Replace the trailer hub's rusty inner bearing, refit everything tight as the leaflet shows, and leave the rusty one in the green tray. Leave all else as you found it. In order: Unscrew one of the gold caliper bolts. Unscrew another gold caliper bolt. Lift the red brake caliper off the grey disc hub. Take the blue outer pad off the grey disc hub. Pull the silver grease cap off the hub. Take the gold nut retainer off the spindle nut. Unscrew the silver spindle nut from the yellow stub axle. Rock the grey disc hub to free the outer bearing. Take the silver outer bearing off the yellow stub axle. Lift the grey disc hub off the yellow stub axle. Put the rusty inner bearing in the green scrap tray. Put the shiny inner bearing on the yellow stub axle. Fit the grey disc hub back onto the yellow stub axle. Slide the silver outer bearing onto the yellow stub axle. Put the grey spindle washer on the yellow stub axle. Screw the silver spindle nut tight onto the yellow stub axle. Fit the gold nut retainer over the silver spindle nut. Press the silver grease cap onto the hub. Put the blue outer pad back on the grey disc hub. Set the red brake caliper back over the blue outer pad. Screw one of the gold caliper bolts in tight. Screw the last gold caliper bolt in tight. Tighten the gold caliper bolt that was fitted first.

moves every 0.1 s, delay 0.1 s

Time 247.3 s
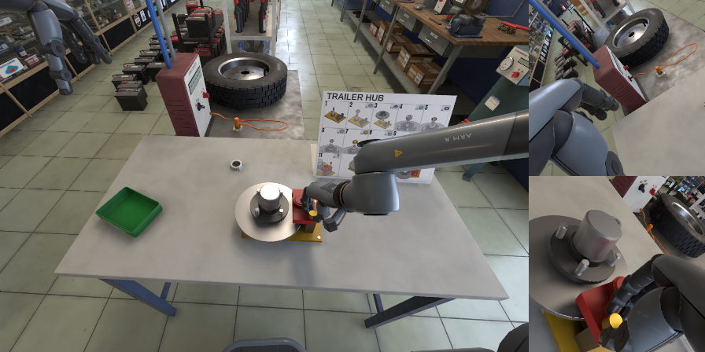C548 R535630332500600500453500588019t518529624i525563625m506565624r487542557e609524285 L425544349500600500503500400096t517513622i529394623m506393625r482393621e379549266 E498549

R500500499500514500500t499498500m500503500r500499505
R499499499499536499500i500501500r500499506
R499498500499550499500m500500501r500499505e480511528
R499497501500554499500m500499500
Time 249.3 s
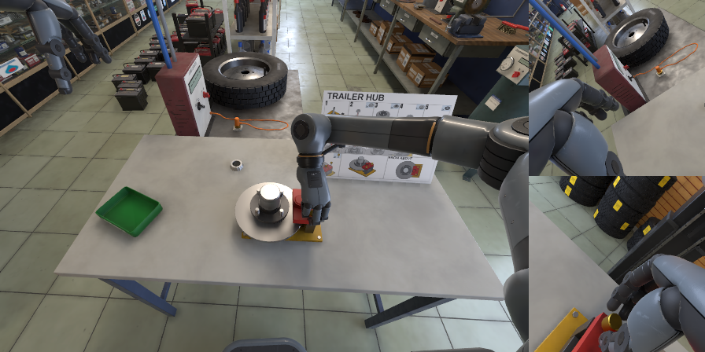C548 R535629332500600500489500401024t517526624i525567624m506567625r487541567e596556304 L425544349500600500503500400096t517513622i529394623m506393625r482393621e379549266 E498549

R501500499500553500500e533498475
R501501499500554501500
R500502498501554501500
R500502498501554501500t500501500
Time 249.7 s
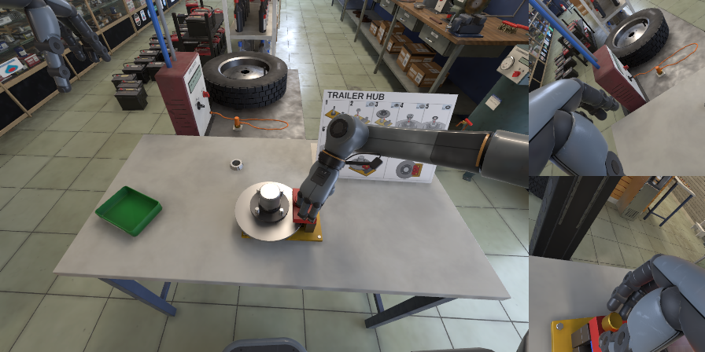C548 R535629331501600499420500440024t517526624i525567624m506567625r487541567e611554292 L425543349500600500503500400096t517513622i529394623m506393625r482393621e379549267 E498549

R500501498501540501500t500506500i500496500m500495500
R500500498501520501500
R499500499501507501500t500506500i500496500m500495500
Rt500505500i500496500m500500499
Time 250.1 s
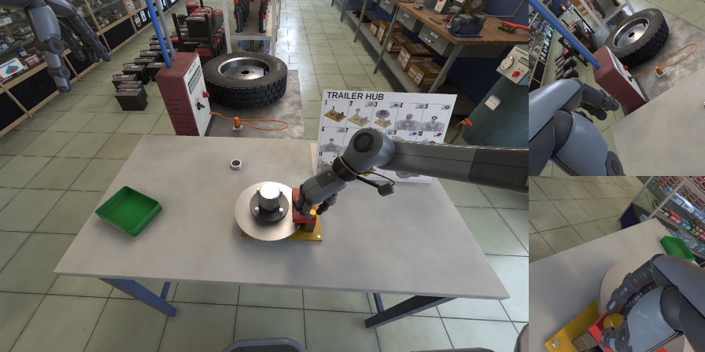C548 R535629331500600500403500475015t517532624i525563624m506563625r487541567e617552284 L425543349500600500503500400096t517513622i529394623m506393625r482393621e379549267 E498549

R500501500500500500500t500500499i500496500
Rt501507498i500498499m500496499
R500500500t502517495i500494498m500491498r500500497
Rt502520493i499492497m500490497
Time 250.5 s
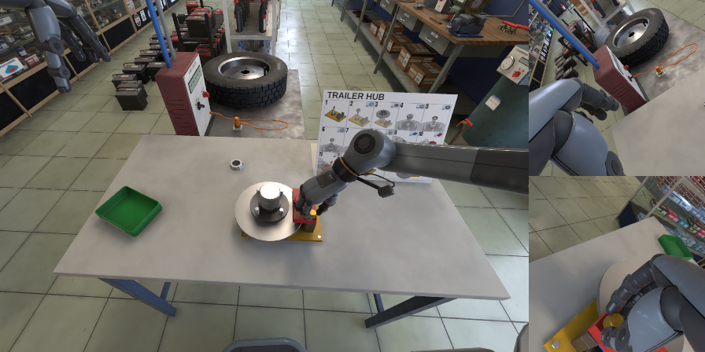C548 R535629331500600500403500475012t517533624i525562624m506562624r487541566e617552284 L425543349500600500503500400096t517513622i529394623m506393625r482393621e379549267 E498549

R500500500500494500500i499491497r500500497
R500500500500475500500t502519493m500491496r500500497
R499500501500456500500i499490497r500500497
R499500501500447500500t502520493m500490496r500500497e469507535
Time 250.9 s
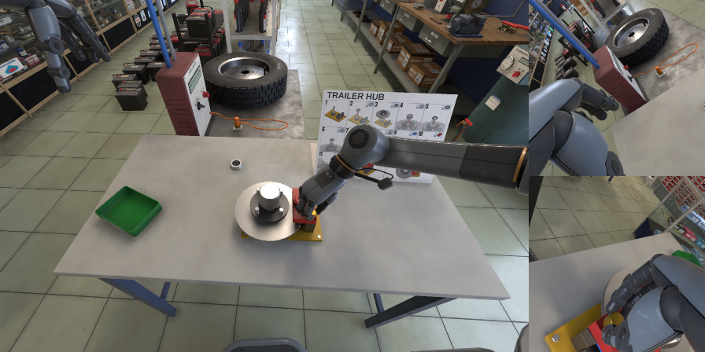C548 R535629331500600500418500443011t517534623i525562624m506561624r487541562e612554290 L425543349500600500503500400096t517513622i529394623m506393625r482393621e379549267 E498549

R499500501501445500500t502523491i499489496m500489495r500500497 L499500500
R499501501501445499500t503525490i499487495m500488494
R499501501501445499500r500501497
R500501501500446499500i499488496
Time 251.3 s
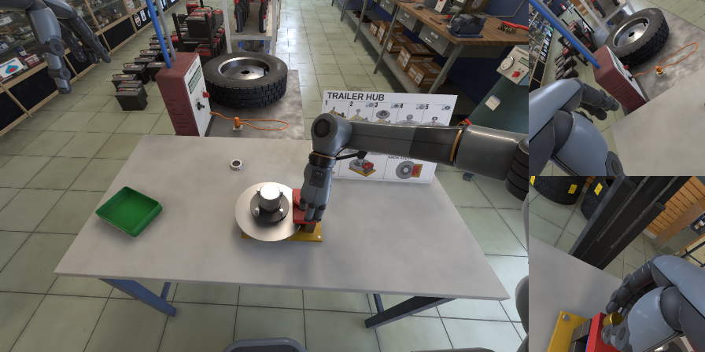C548 R535629332499600500487500401010t517534623i525561624m506561624r487541558e597556304 L424544349500600500503500400096t517513622i529394623m506393625r482393621e379549267 E498549

R500501500500446499500t502525490
R500501500501445500500r500501499e475487514
R500501500501445500500
R501501500501446500500
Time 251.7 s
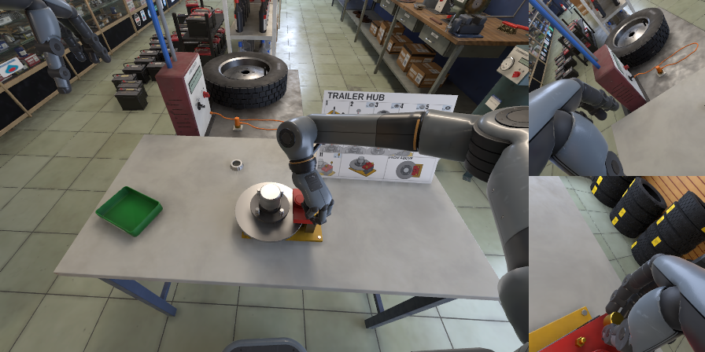C548 R534629332499600500564500423010t517534623i525561624m506561624r486542557e586551310 L424544349500600500503500400096t517513622i529394623m506393625r482393621e379549267 E498549

R501501500501446500500 L502500500
R501501500501446500500
R501501500501446500500
R502501500501446500500e507476495
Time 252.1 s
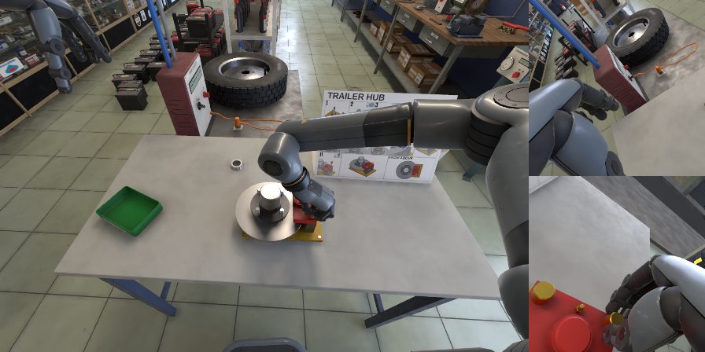C548 R534629332500600500600500495010t517534623i525561624m506561624r486542556e584544311 L425544349500600500503500400096t517513622i529394623m506393625r482393621e380549267 E498549

R502501500500446501500
R502501500500446501500
R502500500501446501500
R502500500501446501500
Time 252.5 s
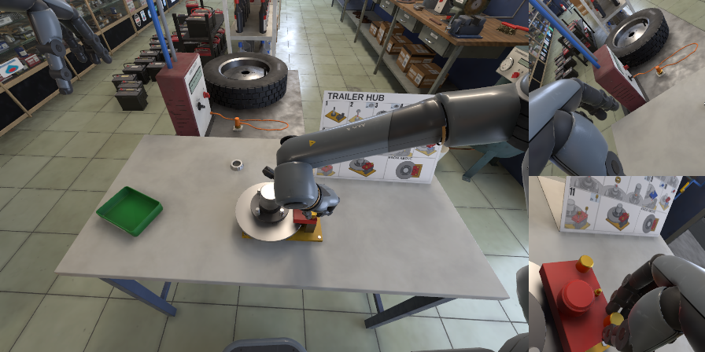C548 R535629332500600500571500570010t517534623i525561624m506561624r486542556e592535306 L425544349501600500503500400096t517513622i529394623m506393625r482393621e379549267 E498549

R502500500501446501500e532481472 L501499501
R502500500501446501500
R502500500500446501500
R501500500500448501500
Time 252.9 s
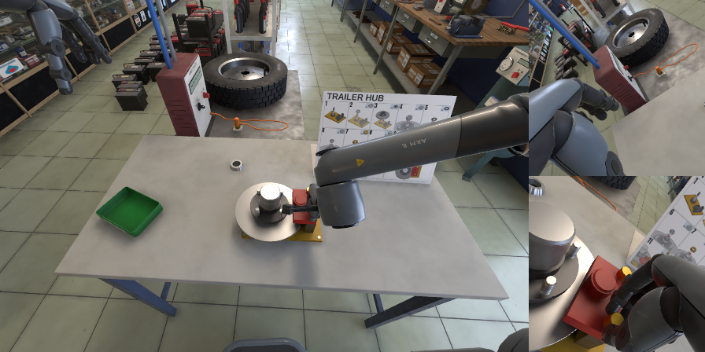C548 R535630332501600500497500600010t517534623i525561624m506561624r486542556e606528292 L425544349501600500503500400096t517513622i529394623m506393625r482393621e379549267 E498549

R501500500500452502500e518487472
R501499501501470502500
L499501500
hold
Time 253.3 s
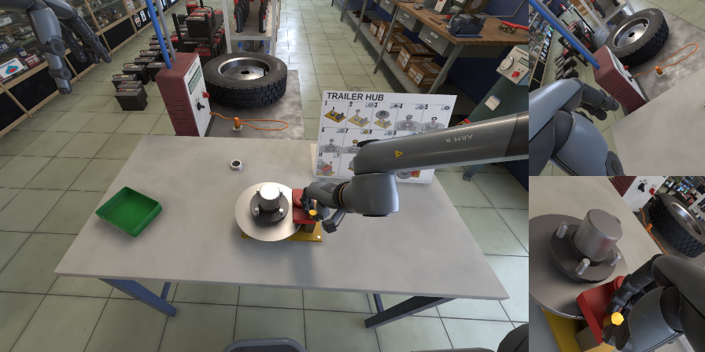C548 R535630332501600500452500588010t517534623i525561624m506561624r486542556e610524285 L425544349500600500503500400096t517513622i529394623m506393625r482393621e379549267 E498549

hold
Rt502519493i499491497m500490496
Rt501506498i500497499m500497499
Rt500499500i500501500m500501500
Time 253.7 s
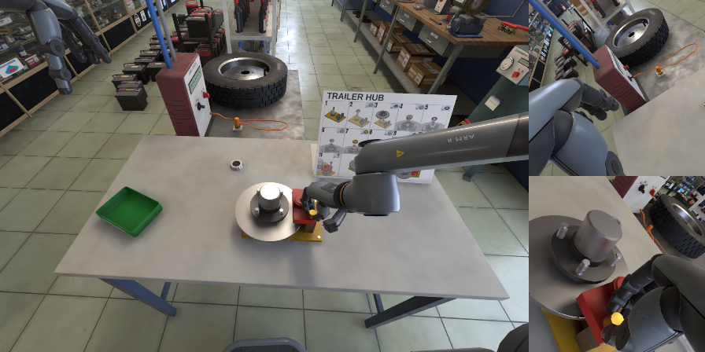C548 R535630332500600500453500588011t517534623i525562624m506561624r486542556e610525285 L424544349500600500503500400096t517513622i529394623m506393625r482393621e379549267 E498549

Rt500499500i500501500
Rt500499500i500502500m500502500
Rt500499500i500502500m500503500
Rt500497500i500504500m500504500
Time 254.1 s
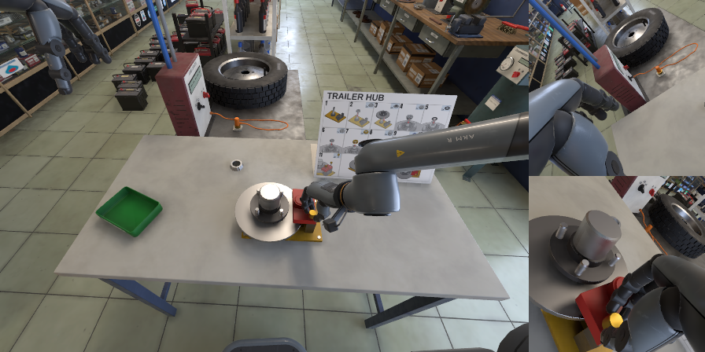C548 R535630332500600500453500588016t517531624i525564624m506563624r486542556e610524284 L424544349500600500503500400096t517513622i529394623m506393625r482393621e379549266 E498549

Ri500502500m500502500
Rr500500501
Rt500498500r500499502
Rr500499502
hold
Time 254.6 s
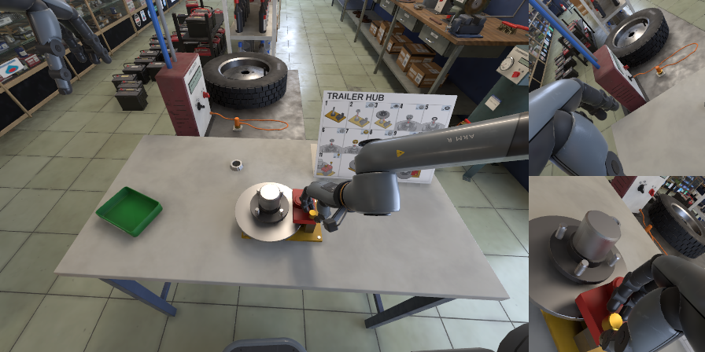C548 R535630332500600500453500588022t517527624i525566624m506565624r487542558e610524284 L424544349500600500503500400096t517513622i529394623m506393625r482393621e379549266 E498549

hold
R500489500500503500500
R500480501499509500500
R500484502499525500500r500499504
R500493504499541499500m500501500r500499505e485501521
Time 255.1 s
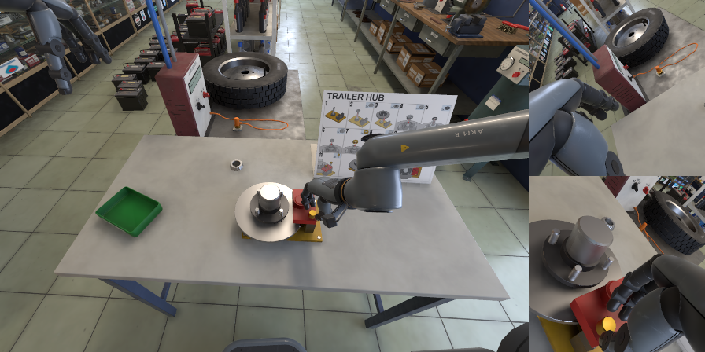C548 R535624333500600500464500593022t517527624i525566624m506565624r487541559e610523283 L424544349500600500503500400096t517513622i529394623m506393625r482393621e379549266 E498549

R501498507499548499500r500499506e473501533
R500500508500550499500r500500504e465504538
R500501508500550498500r500500503
R500501507499550498500
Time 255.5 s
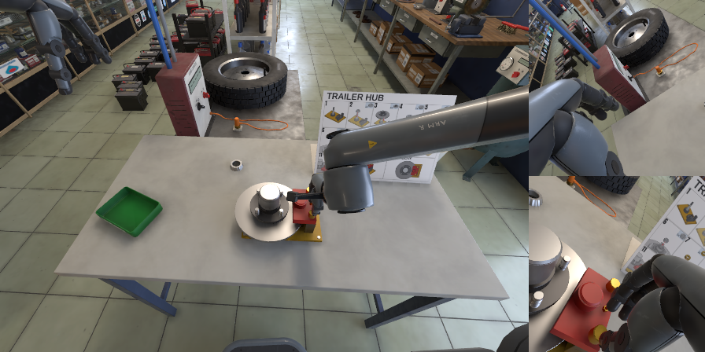C548 R535623335499600500534500594023t517527624i525566624m506566624r487540565e598525298 L425544349500600500503500400096t517513622i529394623m506393625r482393621e379549266 E498549

R501501506499550499500
R501501506500550499500
R500501507500551499500e473516519
R500501507499551499500
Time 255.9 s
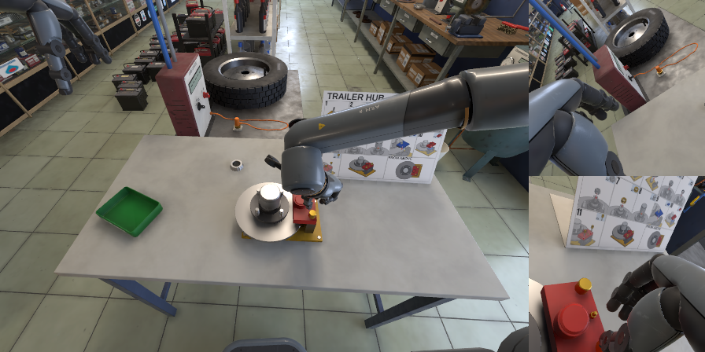C548 R535623338499600501590500544023t517527624i525566624m506566624r487540566e585532308 L425544349500600500503500400096t517513622i529394623m506393625r482393621e379549266 E498549

R500501507499549499500
R500500507499549500500
R501500507500549500500
R502501507500550500500
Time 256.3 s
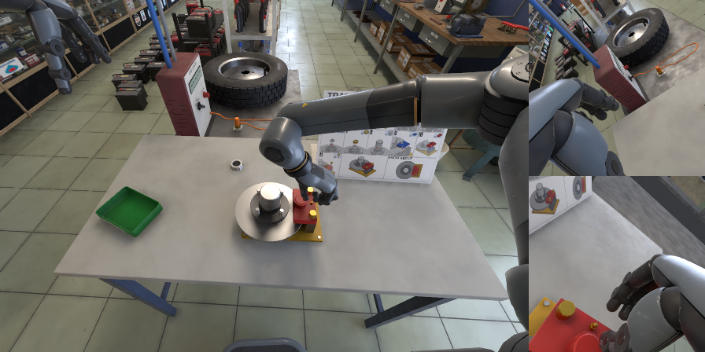C548 R535623340500600500595500470023t517527624i525566624m506566624r487540566e581540311 L425544349500600500503500400096t517513622i529394623m506393625r482393621e379549266 E498549

R501501506500550500500
R501500506500549500500
R501500507499549500500
R501500507500549500500e513510495
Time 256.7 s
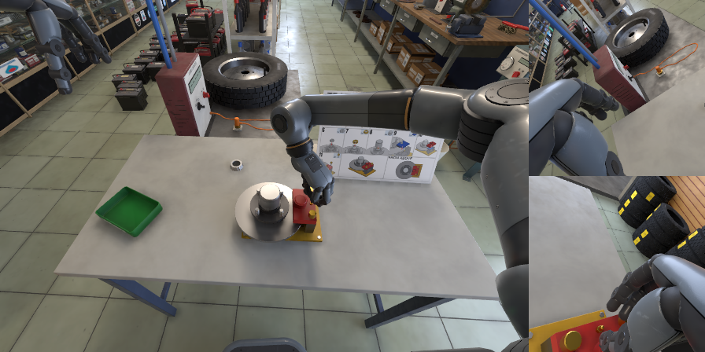C548 R535623343500600500548500413023t517527624i525566624m506566624r487540566e583548311 L425544349500600500503500400096t517513622i529394623m506393625r482393621e379549266 E498549

R501500506500550500500
R501500505500550500500
R501500506500549500500
R501500506500549500500
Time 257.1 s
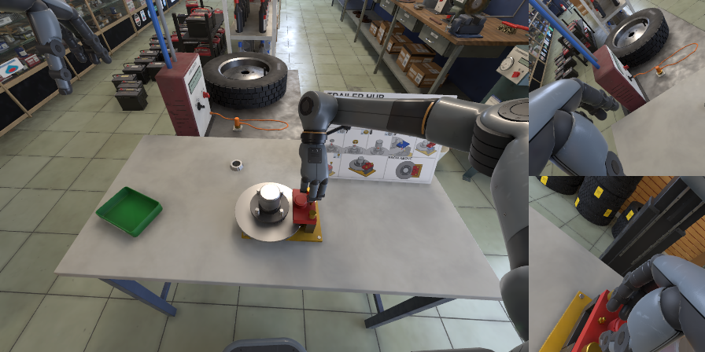C548 R535623346501600500475500403023t517527624i525566624m506566624r487540566e592551307 L425544349500600500503500400096t517513622i529394623m506393625r482393621e379549266 E498549

R500500506501550500500
R500500505501550500500
R500499505501549501500e532492473
R501499505501550501500e529489472
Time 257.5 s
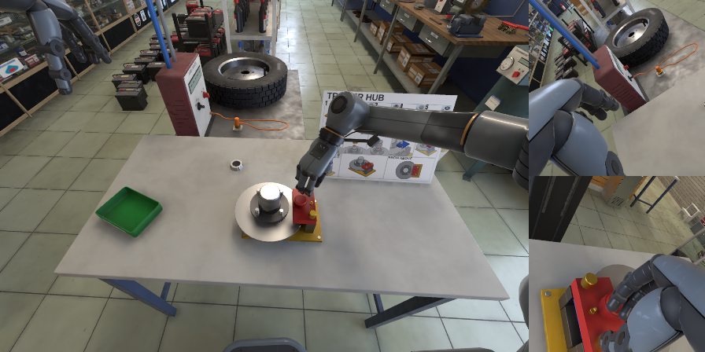C548 R535623349501600499415500447023t517527624i525566624m506566624r487540566e605550297 L424544349500600500503500400096t517513622i529394623m506393625r482393621e379549266 E498549

R500500505501550501500e526488472
R499502505501547501500
R499508503501534501500
R499513501501520500500
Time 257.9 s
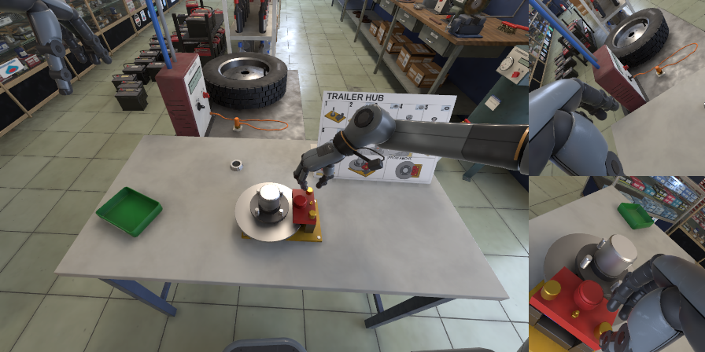C548 R536624352500600499401500516023t517527624i525566624m506566624r487540566e613546288 L424544349500600500503500400096t517513622i529394623m506393625r482393621e379549266 E498549

R500517500501509500500
R500516500
R500510499
hold
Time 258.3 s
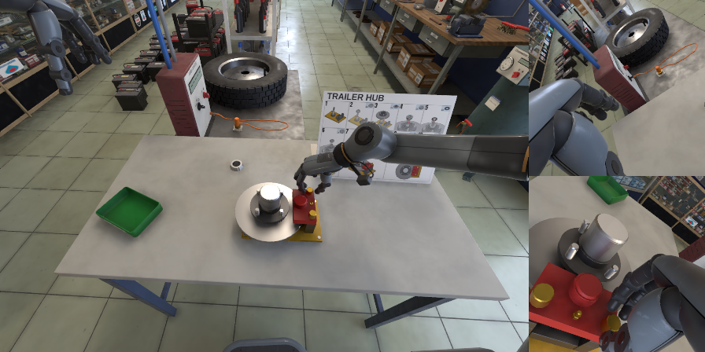C548 R536631352500600500404500528023t517527624i525566624m506566624r487540566e614548288 L425544349500600500503500400096t517513622i529394623m506393625r482393621e379549266 E498549

hold
hold
R500500500t500504500i500498500m500498500
Rt500506500i500496500m500496500
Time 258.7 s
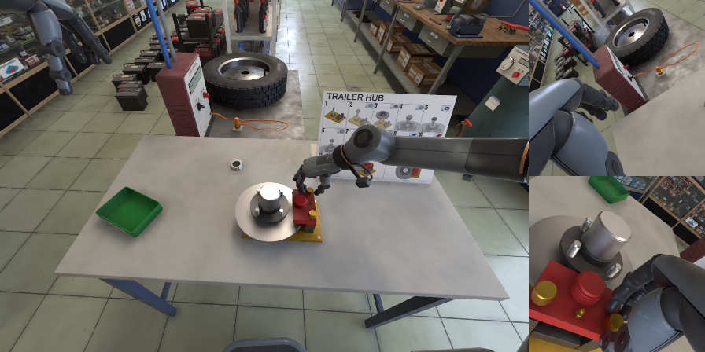C548 R536631352500600500404500528022t517527624i525566624m506566624r487540566e614548288 L425544349500600500503500400096t517513622i529394623m506393625r482393621e379549266 E498549

Ri500496500m500496500
Rt500505500i500495500m500496500
Rt500500499i500499500m500495500
Rt502521492i499490496m500491496r500500499
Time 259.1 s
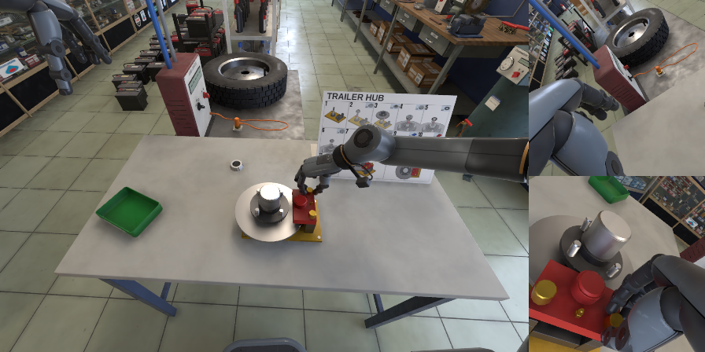C548 R536631352500600500404500528014t516531624i525562625m506562625r487540566e614548288 L424544349500600500503500400096t517513622i529394623m506393625r482393621e379549266 E498549

Rt506541478i498480491m500482490r500500497
Rt507545474i498478490m500480488
Rt507539479i499482492m500482490r500500497
Rt507539479i498481492r500500497
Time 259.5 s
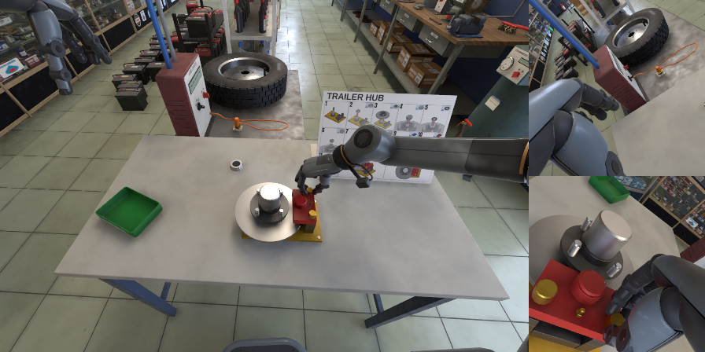C548 R536631352500600500404500528009t516535623i525560624m506561624r487540563e614548288 L424544349500600500503500400096t517513622i529394623m506393625r482393621e379549266 E498549

Rt507540478m500480490r500500497
Rt508541477i498480491m500480489r500500497
Rt508543474i498478490m500479488r500500497
R499499500500496500500t509546471i498476489m500477486
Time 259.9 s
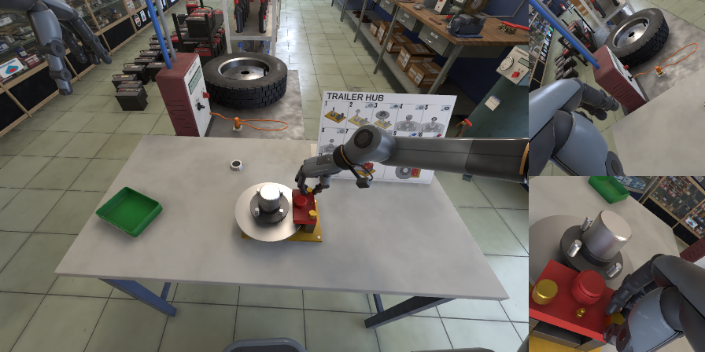C548 R536631352500600500404500528009t516535623i525560624m506561624r487540559e614548288 L424544349500600500503500400096t517513622i529394623m506393625r482393621e379549266 E498549

R500500501500477499500t509547470m500476486r500501498
R500500501500457499500t510549466i498474487m500475484
R500500502500447499500t511549466m500474484r500501499
R499500502500446500500r500501499
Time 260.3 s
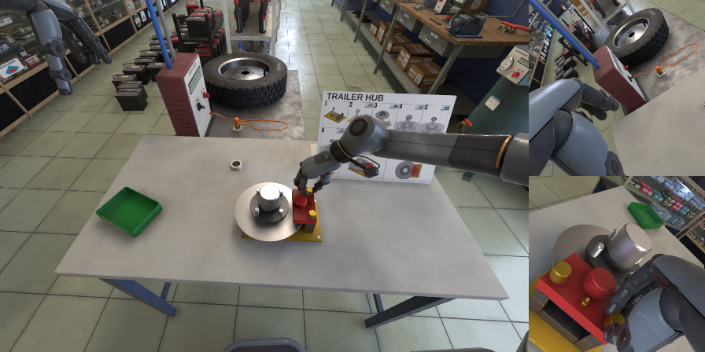C548 R536631352500600500404500474009t515535622i525560624m506562624r487541557e607554295 L424544349500600500503500400096t517513622i529394623m506393625r482393621e379549266 E498549

R499501502500446499500r500501499
R499501502500445499500e455503532
R499501502500445499500
R499501501501445499500
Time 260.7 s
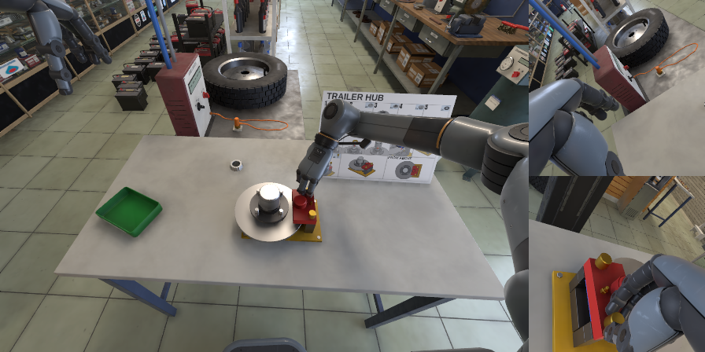C548 R536631353499600499453499412009t516536622i525561624m506561624r486542557e589557308 L424544349500600500503500400096t517513622i529394623m506393625r482393621e379549266 E498549

R499502500502444499500
R500502500502444499500i498472486m500475483 L500499499
R500502500502444498500
R500501500502445499500 L501499500
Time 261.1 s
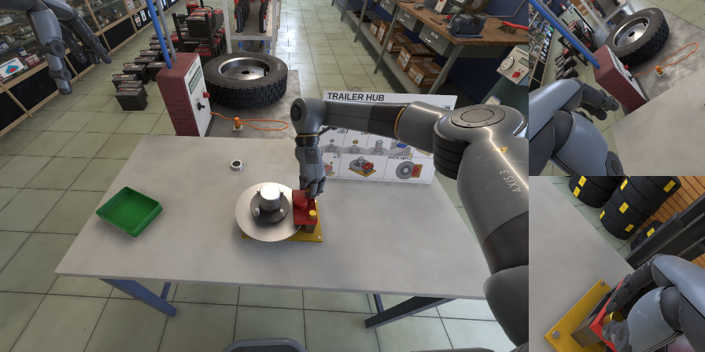C548 R535630353499600499534500406009t518536622i525561624m506561624r486542556e576554314 L424544349500600500503500400096t517513622i529394623m506393625r482393621e379549266 E498549

R501501500502445499500
R501501500502449500500e494476501
R502501500501468500500
hold
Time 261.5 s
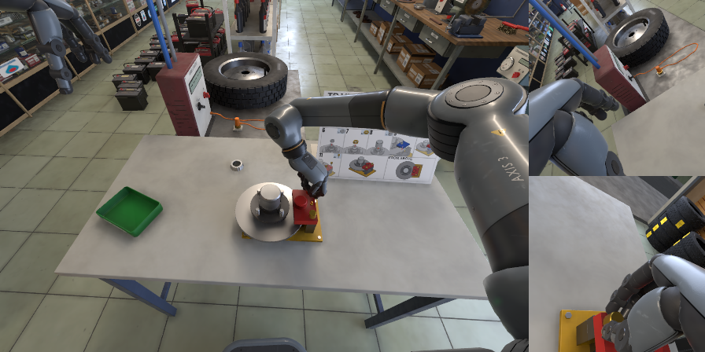C548 R535630353500600499586500448009t518535623i525561624m506561624r486542556e573546315 L425544349500600500503500400096t517513622i529394623m506393625r482393621e379549267 E498549

R502501501501498500500
R502501501501500500500
R502501500501497500500t507546470i498474488m500476485r500501500
R502501500501478501500t506541475i498478490m500479487
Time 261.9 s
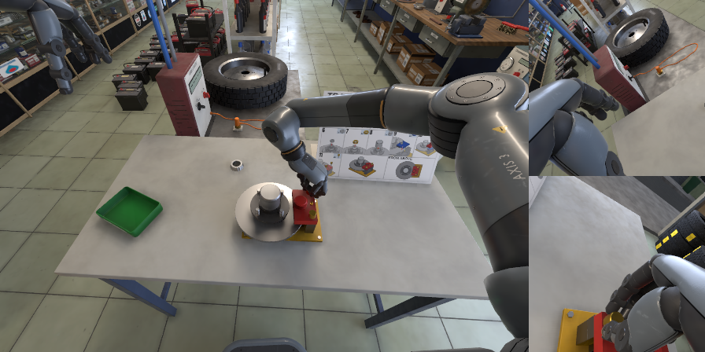C548 R535630353500600499588499452009t518535623i525561624m506561624r486543556e572545315 L425544349500600500503500400096t517513622i529394623m506393625r482393621e379549267 E498549

R501501499501457501500t504536481i498481492m500482489
R501501499501448501500t503531485i499484494m500484491
R501501499501446501500t503529487m500485492 L501500499
R501501499501445501500t502527489i499486495m500486493 L501500500
